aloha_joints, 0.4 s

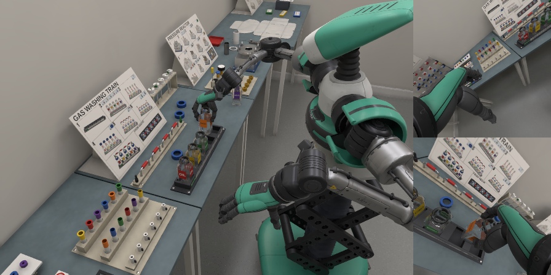R joints 80 64 -77 125 45 -86 81, 488 -220 128, 0 0 -100, 94 -34 0, 44, tips 16 17 124, 24 76 125, 6 77 125, -10 43 56, -22 42 51. L joints 109 107 -75 116 105 -79 -8, 378 433 298, -1 0 -100, -94 34 1, 96, tips 15 12 123, 21 -106 124, 4 -106 125, -13 -107 122, -28 -104 102. Torso joints 239. Base. Camera 469 911 908, 1 -79 -62, -100 0 -2
[1.910, 1.865, -1.316, 2.026, 1.825, -1.373, -0.145, 1.00, 0.015, 0.012, 0.123, 0.021, -0.106, 0.124, 0.004, -0.106, 0.125, -0.013, -0.107, 0.122, -0.028, -0.104, 0.102, 1.392, 1.110, -1.344, 2.187, 0.790, -1.500, 1.411, 0.46, 0.016, 0.017, 0.124, 0.024, 0.076, 0.125, 0.006, 0.077, 0.125, -0.010, 0.043, 0.056, -0.022, 0.042, 0.051, 0.239, 0.000, 0.000, 0.000]

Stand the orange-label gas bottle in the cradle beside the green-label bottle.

[1.932, 1.865, -1.332, 2.026, 1.822, -1.379, -0.144, 1.00, 0.015, 0.012, 0.123, 0.021, -0.106, 0.124, 0.004, -0.106, 0.125, -0.013, -0.107, 0.122, -0.028, -0.104, 0.102, 1.367, 1.040, -1.374, 2.193, 0.735, -1.540, 1.488, 0.31, 0.018, 0.047, 0.116, 0.023, 0.061, 0.123, 0.005, 0.061, 0.121, -0.010, 0.043, 0.056, -0.021, 0.041, 0.051, 0.238, 0.000, 0.000, 0.000]
